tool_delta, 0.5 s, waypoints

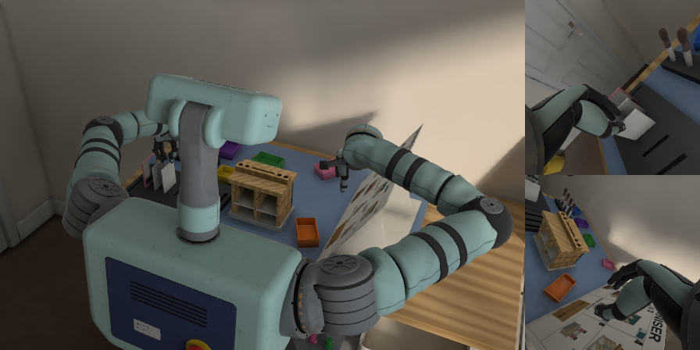R 204 758 1058, 0 100 9, -1 -9 100, 40, tips 13 13 105, 18 66 106, 3 66 105. L -265 889 1338, -1 100 0, 91 1 -42, 12, tips 13 -27 105, 18 -51 106, 4 -52 106. Base. Camera 1799, 1 58 82, 100 -2 0

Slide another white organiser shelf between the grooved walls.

R500500500500500500501t500500500i500500500m500500500 L499497532495501500499t500500500m500500499 B500500500
